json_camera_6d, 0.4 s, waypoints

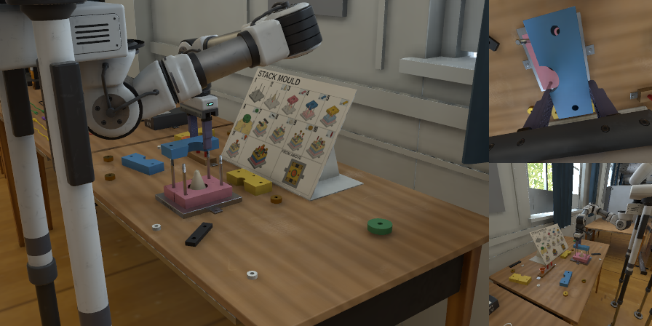R -111 -55 1416, 3 94 34, -58 -26 77, 54. Base. Camera 564, -2 -94 -33
{"arm": {"position": [-0.111, -0.055, 1.416], "rotation": [-0.817, 0.223, -0.532, -0.576, -0.261, 0.775], "gripper": 0.054}, "base": [0.000, 0.000, 0.000]}

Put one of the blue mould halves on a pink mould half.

{"arm": {"position": [-0.111, -0.028, 1.427], "rotation": [-0.817, 0.221, -0.533, -0.576, -0.262, 0.774], "gripper": 0.044}, "base": [0.000, 0.000, 0.000]}
